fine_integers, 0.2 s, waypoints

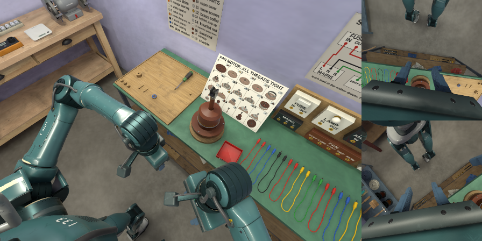R 353 -118 417, -30 12 -95, 39 92 0, 50. L 371 59 399, -1 0 -100, 0 100 0, 53. Base. Camera 321 -136 928, 34 39 -85, 72 -69 -3
35308,-11796,41749,-5564,-27641,-858,4983,37069,5904,39928,3,-31331,-36,5264,0,0,0

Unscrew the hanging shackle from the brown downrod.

36882,-12517,37875,-9083,-24119,-2730,3983,43223,-1106,38946,7,-31321,184,5263,-2,1,0
